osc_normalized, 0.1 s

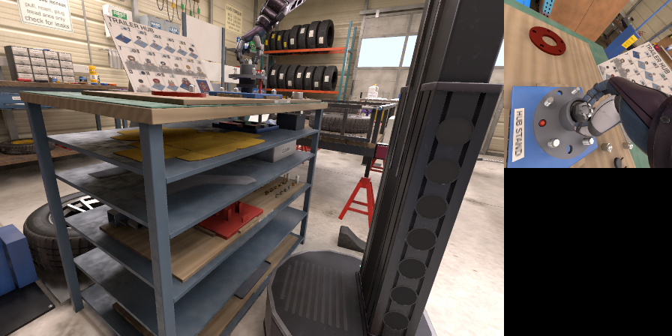R 436 -169 999, -1 -1 -100, 86 51 -1, 41, tips 12 12 104, 20 65 105, 5 66 105, -8 34 55, -18 33 49. Base. Camera 131 707 891, 28 -91 -30, -95 -31 5

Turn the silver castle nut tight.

[0.007, 0.001, 0.004, -0.002, -0.003, 0.118, -0.01, 0.000, 0.000, 0.000, 0.000, 0.000, 0.000, 0.000, 0.000, 0.000, 0.000, 0.000, 0.000, 0.000, 0.000, 0.000, 0.000, 0.000, 0.000]
